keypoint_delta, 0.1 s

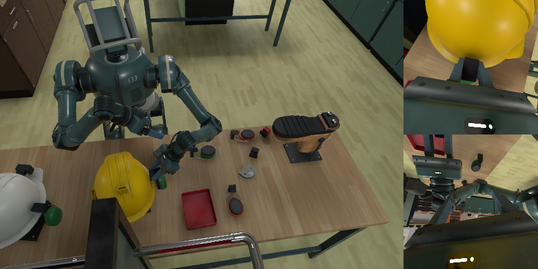R -144 733 591, 61 75 25, -56 19 81, 92. L -151 900 499, -62 76 -23, -35 -1 94, 31. Base. Camera 1087, 4 79 61, 100 -4 0

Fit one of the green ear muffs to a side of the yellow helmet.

R500500499 L500509499513502472491502531 B500500500
